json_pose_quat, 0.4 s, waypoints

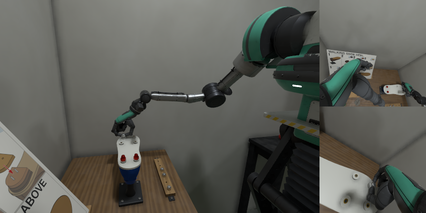R 520 -444 170, -1 1 -100, 98 -18 -1, 5, tips 18 33 106, 18 62 107, 6 44 68, -10 42 60, -21 40 55. L 497 30 646, -4 -73 -68, -93 -22 29, 96, tips 15 12 123, 21 -106 124, 4 -106 125, -13 -107 122, -28 -104 102. Base. Camera 514 262 494, -23 -94 -24, -97 23 2
{"right": {"position": [0.520, -0.444, 0.170], "rotation": [0.005, -0.767, -0.641, 0.001], "gripper": 0.005, "thumb": [0.018, 0.033, 0.106], "index": [0.018, 0.062, 0.107], "middle": [0.006, 0.044, 0.068], "ring": [-0.010, 0.042, 0.060], "little": [-0.021, 0.040, 0.055]}, "left": {"position": [0.497, 0.030, 0.646], "rotation": [0.340, 0.753, -0.522, 0.211], "gripper": 0.096, "thumb": [0.015, 0.012, 0.123], "index": [0.021, -0.106, 0.124], "middle": [0.004, -0.106, 0.125], "ring": [-0.013, -0.107, 0.122], "little": [-0.028, -0.104, 0.102]}, "base": [0.000, 0.000, 0.000]}

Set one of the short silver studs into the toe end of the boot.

{"right": {"position": [0.518, -0.443, 0.170], "rotation": [0.003, -0.970, -0.243, 0.000], "gripper": 0.000, "thumb": [0.018, 0.037, 0.105], "index": [0.018, 0.058, 0.106], "middle": [0.006, 0.044, 0.067], "ring": [-0.010, 0.042, 0.059], "little": [-0.021, 0.041, 0.054]}, "left": {"position": [0.499, 0.030, 0.645], "rotation": [0.340, 0.754, -0.521, 0.210]}}
